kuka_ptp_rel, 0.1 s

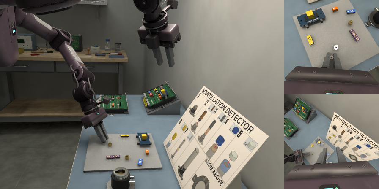R joints 99 62 -83 105 -74 1 -77, 567 -232 1191, 43 26 -87, 52 -85 0, 31. L joints 57 30 -104 97 -28 -36 -91, 423 -12 830, 33 -33 -88, -70 -71 0, 10. Torso joints 844. Base. Camera 226 -865 1321, 37 87 -32, 93 -38 4

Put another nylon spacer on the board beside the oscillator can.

L: PTP_REL {A1 0.46, A2 0.43, A3 0.60, A4 1.12, A5 -1.27, A6 -0.34, A7 0.82}
L: GRIP(0.0)
